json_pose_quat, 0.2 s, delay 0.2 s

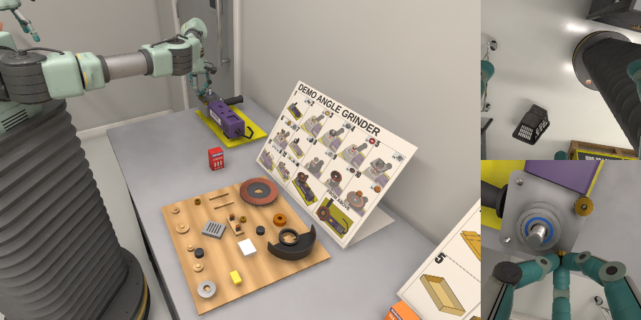R 616 -352 107, 0 0 -100, -61 79 0, 2, tips 0 -10 147, 9 5 146, -5 4 145. L 390 228 338, 0 0 -100, 0 -100 0, 142, tips 0 82 147, 71 -41 147, -71 -41 147. Base. Camera -448 -882 663, 75 25 -61, 32 -95 0
{"right": {"position": [0.616, -0.352, 0.107], "rotation": [0.002, -0.322, 0.947, -0.001], "gripper": 0.002, "thumb": [0.000, -0.010, 0.147], "index": [0.009, 0.005, 0.146], "middle": [-0.005, 0.004, 0.145]}, "left": {"position": [0.390, 0.228, 0.338], "rotation": [0.001, 1.000, 0.000, -0.001], "gripper": 0.142, "thumb": [0.000, 0.082, 0.147], "index": [0.071, -0.041, 0.147], "middle": [-0.071, -0.041, 0.147]}, "base": [0.000, 0.000, 0.000]}

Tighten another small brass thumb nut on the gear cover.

{"right": {"position": [0.617, -0.352, 0.098], "rotation": [0.000, 0.132, 0.991, -0.003], "gripper": 0.010, "thumb": [0.000, -0.009, 0.147], "index": [0.007, 0.005, 0.146], "middle": [-0.020, 0.006, 0.151]}, "left": {"position": [0.391, 0.228, 0.338], "rotation": [0.000, 1.000, 0.000, -0.001]}}
